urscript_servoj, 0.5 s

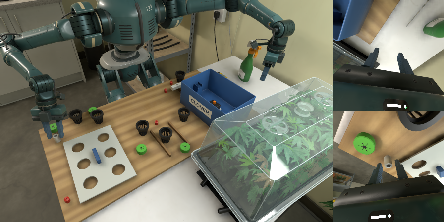R joints 114 111 -127 125 -120 69 -131, 321 -486 46, 31 -15 -94, 47 88 1, 36. L joints 109 45 -120 60 -70 85 -141, 566 399 165, -2 0 -100, -47 88 1, 52. Torso joints 298. Base. Camera 1003 -400 681, -61 39 -68, 53 85 1
servoj([1.9879, 1.9371, -2.2163, 2.1740, -2.0934, 1.1998, -2.2891]) # right
rq_move(172) # right
servoj([1.9047, 0.7784, -2.0864, 1.0416, -1.2265, 1.4813, -2.4669]) # left
rq_move(134) # left
set_torso([0.298])
set_base([0.000, 0.000, 0.0000])

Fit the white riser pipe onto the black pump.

servoj([1.9405, 1.9184, -2.2212, 2.1629, -2.1116, 1.1477, -2.2644]) # right
rq_move(255) # right
set_base([0.000, 0.000, -0.0001])
